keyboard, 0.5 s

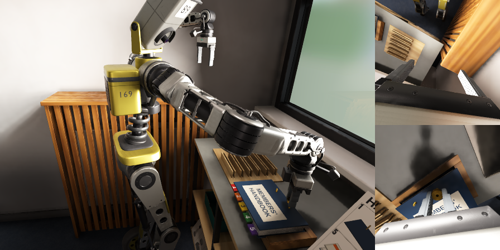R 358 485 541, 0 100 0, -23 0 -97, 23. L 93 123 1131, 0 100 0, -42 0 91, 110. Base. Camera 590, 1 39 92, 100 -4 0

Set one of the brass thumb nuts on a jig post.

R> f15 q15 x23
